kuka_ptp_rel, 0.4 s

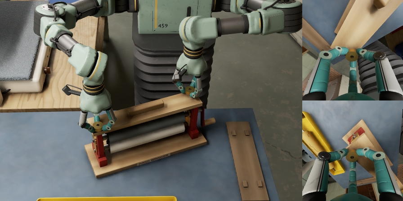R joints 108 35 -102 75 -113 113 52, 582 -261 194, 0 0 -100, -63 77 0, 24, tips 0 -20 145, 17 9 145, -18 11 145. L joints 111 20 -96 108 -103 102 -39, 422 30 193, 0 0 -100, -7 -100 0, 24, tips 0 18 146, 19 -9 145, -18 -9 145. Torso joints 399. Base. Camera 1491 -125 1148, -73 2 -68, 2 100 1

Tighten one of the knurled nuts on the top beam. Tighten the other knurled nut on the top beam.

R: PTP_REL {A1 -2.66, A2 0.41, A3 4.80, A4 -0.12, A5 -4.64, A6 3.52, A7 45.89}
R: GRIP(9.2)
L: PTP_REL {A1 1.99, A2 -0.32, A3 -2.59, A4 -0.04, A5 2.44, A6 -3.21, A7 -46.99}
L: GRIP(8.9)
